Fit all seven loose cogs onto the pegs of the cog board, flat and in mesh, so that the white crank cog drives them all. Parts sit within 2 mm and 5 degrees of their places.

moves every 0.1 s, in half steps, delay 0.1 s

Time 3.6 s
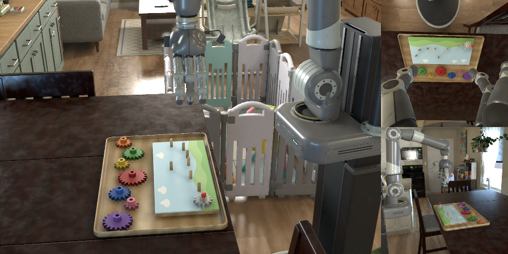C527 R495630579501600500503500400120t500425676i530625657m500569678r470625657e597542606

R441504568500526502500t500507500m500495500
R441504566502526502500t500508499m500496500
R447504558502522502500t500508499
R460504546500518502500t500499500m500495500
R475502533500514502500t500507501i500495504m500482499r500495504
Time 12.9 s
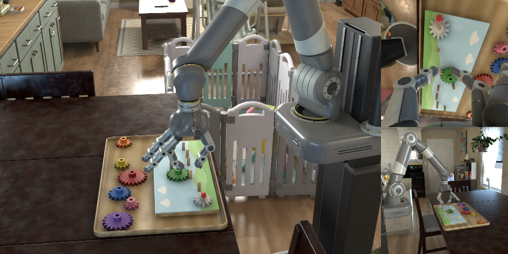C527 R496685565500600500402500479029t500472676i530625657m500525678r470625657e571548592

R470514545500490502500
R479512533500492502500
R487508521
R495504512502498500500
hold
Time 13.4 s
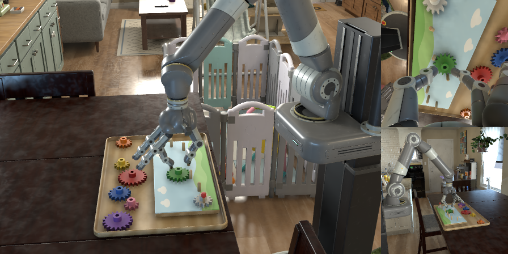C527 R488688576500600499404500472029t500472676i530625657m500525678r470625657e565550594

hold
hold
R502500500
hold
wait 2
R504518500
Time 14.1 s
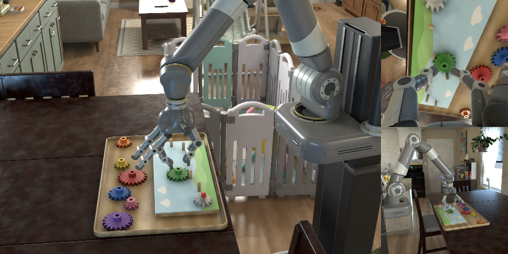C527 R488688576500600500404500471029t500472676i530625657m500525678r470625657e564550594

R502534500
R502536500
R504526500t500504500m500496500
R504516500498500502500m500497500
Rt500504499i500498502m500495499r500498502
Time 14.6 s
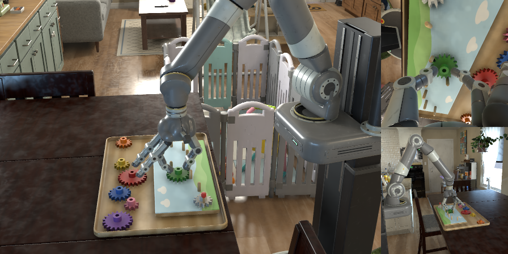C527 R488695576500600500404501471028t500473676i530625657m500525678r470625657e560552592

Rt500503500i500501500m500497500r500499500
R502502500t500505500m500496500r500500499
Rm500496500r500501499
Rt500501500m500498500
Rt500504498i500498501m500492497r500498502
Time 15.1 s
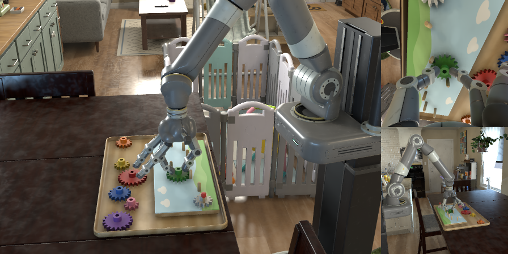C527 R488695576500600500404500471019t500478676i530624657m500520678r470625656e559553592

Rt500508496i500494505m500485494r500493506
R502500500t500511496i500491507m500483493r500493506
R502490500i500493506r500492506
R504476500i500495503m500484494r500492506
R504458500500498500500i500498502r500492506
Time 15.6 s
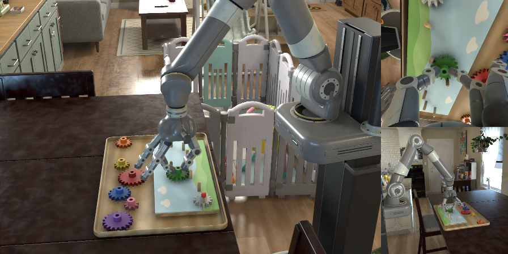C527 R488694576500600499404500471017t500479675i530611668m500519677r470616664e560552593

R508448494500496500500i500497502r500492505
R523456475500496500500i500493504r500492505
R542470452502494500500i500494503r500492505
R553486438502492500500i500496502r500492505
R555498436500492500500i500495502r500492504
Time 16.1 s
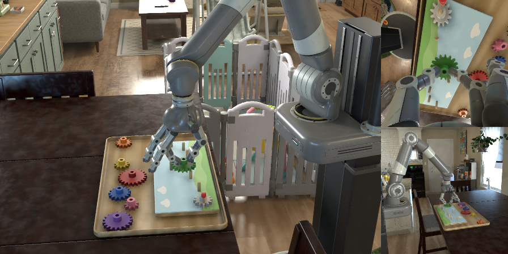C527 R494683569499600500406499467016t500479675i530603672m500518677r470604672e570548594

R548504444500494500500i500494503
R540508456500496500500i500494503r500496502
R527514469500496500500i500495502r500497501
R517516483
R508512492498498498500
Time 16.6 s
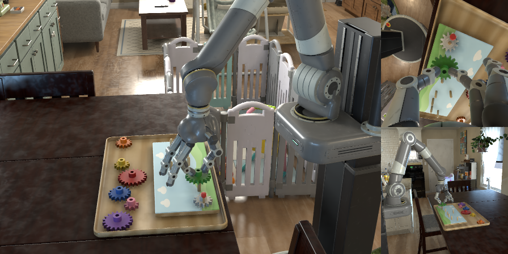C527 R503685556499600500407499462016t500479675i530596676m500518677r470596676e574547591

hold
hold
hold
hold
R504502500500498502500
R504504500500492502500
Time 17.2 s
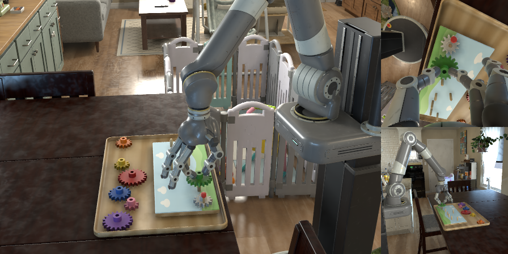C527 R504686556500600499408500462016t500479675i530595676m500518677r470595676e573548591

R504506500502492500500
R504510500
R502510498
R504510500
R504510500
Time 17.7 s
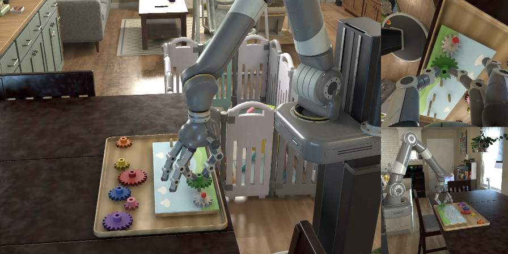C527 R504688555500600500409500458016t500479675i530595676m500518677r470595676e572548590

R504510500
R502510500
R504510500
R504510500
R504510500
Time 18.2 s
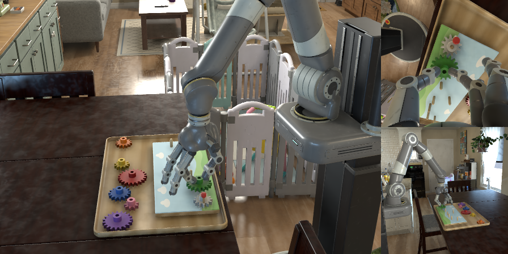C527 R504691556500600500409500458016t500479675i530595676m500518677r470595676e570549589

R502510500
R502510500
R504510500
R504512500
R504512500
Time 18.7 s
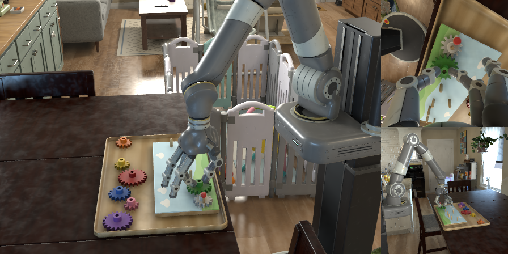C527 R504694556500600500409500458016t500479675i530595676m500518677r470595676e568550588

R502510500
R502506500
hold
R504502500
hold
hold
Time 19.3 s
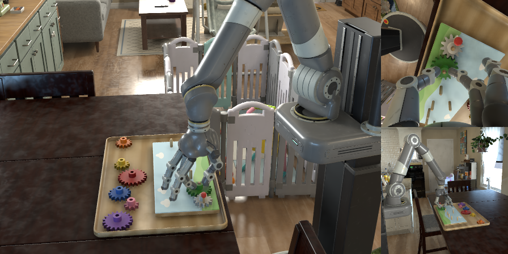C527 R504696556500600500409500458017t500479675i530595676m500519677r470595676e567551587

Rt500505498m500492497
R504500500t500499500m500499500
Rt500498500m500501500
Rt500497500m500502500
Rt500497500m500504500
Rt500497500
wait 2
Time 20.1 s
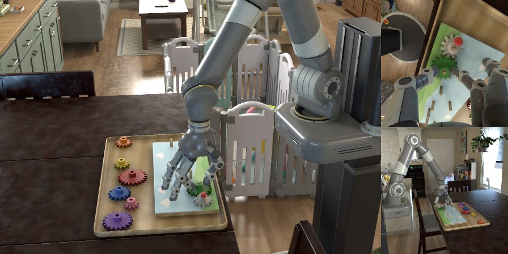C527 R504696556500600500409500458025t500474675i530595676m500523678r470595676e567550587

R502484500i500509496m500501500r500509496
R500468498t500499500i500516491m500501500r500519490
R490456492i500517490m500502500r500520488
R475454483500502500500i500516489r500516489
R449468468500504500500t500499500i500513491r500512491
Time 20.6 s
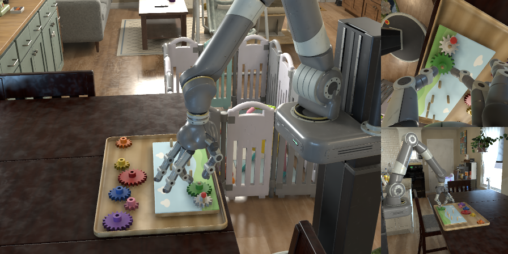C527 R502688554499600500409499458028t500473675i530611667m500525678r470613666e570549589

R428486455500506500500i500510493r500508493
R420498451500508500500i500507495r500505496
R420502451500510500500r500502498
R420500451500508500500r500504496
R420500451500508502500i500501499r500503497
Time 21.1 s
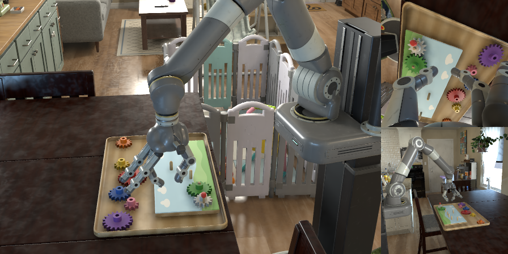C527 R480685542501600500406501465030t500472675i530623658m500526678r470623659e559555582

R420502453500508502500i500502498r500503497
R422502453500508502500r500504496
R420504453498508502500
R424508453498508502500
R440520461500506502500
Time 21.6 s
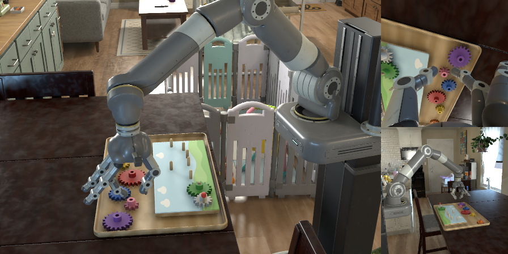C527 R457685529501600500404501472030t500472675i530623659m500526678r470622659e543569572

R459530472500506504500i500503497
R479532485
R494526496498502502500
R502514502
hold
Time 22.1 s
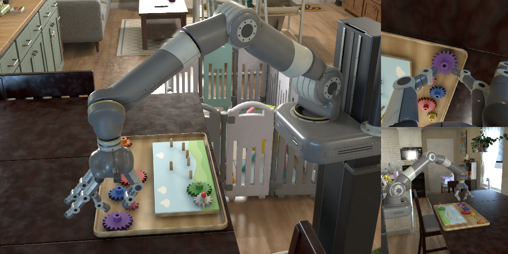C527 R447692524501600501403501476030t500472675i530622659m500526678r470622659e534582567

hold
hold
hold
hold
R504518500
R502534500
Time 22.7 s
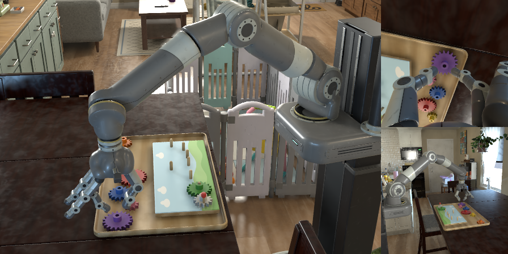C527 R447692524500600500403500476030t500472675i530622659m500526678r470622659e534581567

R502538502
R504528502t500503500i500502498m500496500r500503498
R506516502t500507500m500493500
R504508500t500503500i500502498m500495499r500501499
Rt500502500i500503497m500498500r500501499
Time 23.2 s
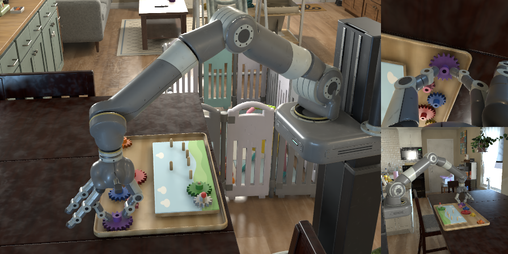C527 R447700524500600500403500476022t500476675i530622660m500521678r470624658e532585566

Rt500499500m500496500
hold
Rm500500501
Rt500505499i500502498m500495498r500498502
Rt500509497i500499501m500488495r500493506
R506500502t500512496i500495504m500484493
R504486502i500493506r500492506
R504468502i500492506r500492506
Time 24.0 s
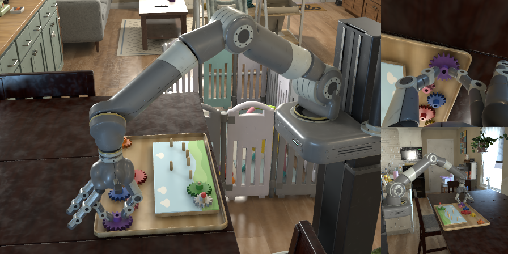C527 R447700524500600500403500476017t500478675i530618663m500518677r470619662e532585566

R506446502i500493505m500485494r500492506
R514436509r500492505
R533440531i500499501r500492505
R556456556500502500500r500492505
R569476571r500492505
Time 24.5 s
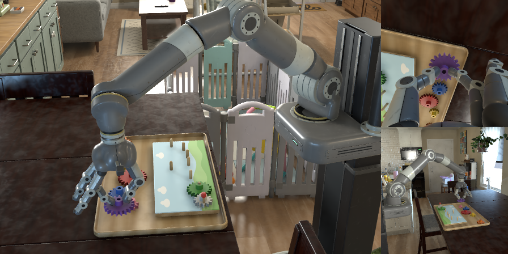C527 R451686527500600500403500476017t500478675i530607671m500518677r470607670e538576569

R575494577500502500500
R577502577
R579500577502502498500
R579500577
R579500577502502500500
